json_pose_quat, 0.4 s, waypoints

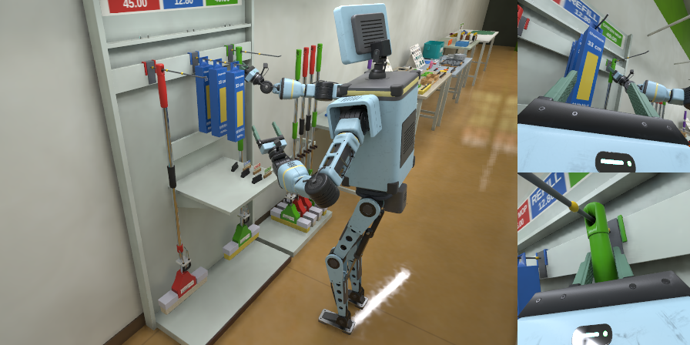R 772 -23 564, 76 24 60, 30 -95 0, 34. L 392 297 376, 70 -39 60, -50 -87 1, 92. Base. Camera -436 1614 961, 48 -74 -46, -84 -55 0
{"right": {"position": [0.772, -0.023, 0.564], "rotation": [0.137, -0.440, -0.070, -0.885], "gripper": 0.034}, "left": {"position": [0.392, 0.297, 0.376], "rotation": [0.233, 0.432, -0.108, 0.865], "gripper": 0.092}, "base": [0.000, 0.000, 0.000]}

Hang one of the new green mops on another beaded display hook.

{"right": {"position": [0.770, -0.023, 0.565], "rotation": [0.138, -0.439, -0.070, -0.885], "gripper": 0.060}, "left": {"position": [0.391, 0.297, 0.376]}}
